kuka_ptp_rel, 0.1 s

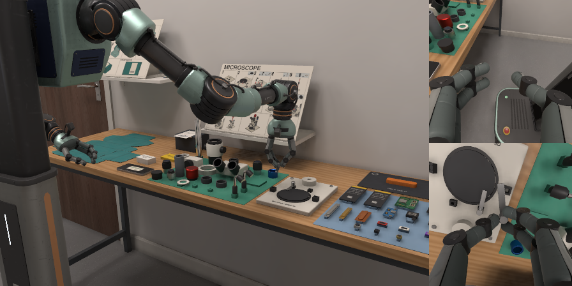R joints 11 47 75 47 -92 -113, 445 -542 108, -1 4 -100, -21 98 4, 2, tips 0 -9 146, 12 11 147, -12 8 147. L joints -36 17 115 77 -78 -7, 217 92 101, 0 -88 -47, -100 0 0, 30, tips 0 24 145, 12 -23 146, -12 -23 146. Torso joints 803. Base. Camera -751 -976 532, 84 47 -27, 48 -87 -3

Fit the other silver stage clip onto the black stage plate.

R: PTP_REL {A1 3.09, A2 -0.66, A3 -5.99, A4 -1.23, A5 1.51, A6 0.07}
R: GRIP(0.0)
R: SET_thumb({thumb_x 0.0, thumb_y 1.6, thumb_z -0.6})
L: GRIP(29.5)
